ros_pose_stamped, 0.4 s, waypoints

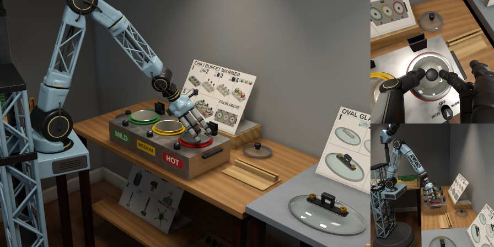R 670 -86 176, 52 -11 -85, -14 -99 4, 32, tips 0 -29 175, 30 97 176, 0 26 178, -30 101 174. Base. Camera -287 -1910 1066, 41 82 -39, 90 -44 0
pose: {position: {x: 0.6699, y: -0.0863, z: 0.1759}, orientation: {x: 0.959, y: -0.060, z: 0.273, w: 0.040}}
gripper: {position: 0.0318}
thumb: {thumb_x: 0.0000, thumb_y: -0.0290, thumb_z: 0.1748}
index: {index_x: 0.0303, index_y: 0.0970, index_z: 0.1757}
middle: {middle_x: 0.0000, middle_y: 0.0261, middle_z: 0.1777}
ring: {ring_x: -0.0303, ring_y: 0.1009, ring_z: 0.1741}
base: {forward: 0.0000, left: 0.0000, turn_left: 0.000}

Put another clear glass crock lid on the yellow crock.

pose: {position: {x: 0.7013, y: -0.0895, z: 0.2122}, orientation: {x: 0.959, y: -0.060, z: 0.273, w: 0.040}}
gripper: {position: 0.0466}
thumb: {thumb_x: 0.0000, thumb_y: -0.0355, thumb_z: 0.1764}
index: {index_x: 0.0303, index_y: 0.1227, index_z: 0.1583}
middle: {middle_x: 0.0000, middle_y: 0.0341, middle_z: 0.1777}
ring: {ring_x: -0.0303, ring_y: 0.1234, ring_z: 0.1576}
base: {forward: 0.0002, left: 0.0001, turn_left: 0.000}
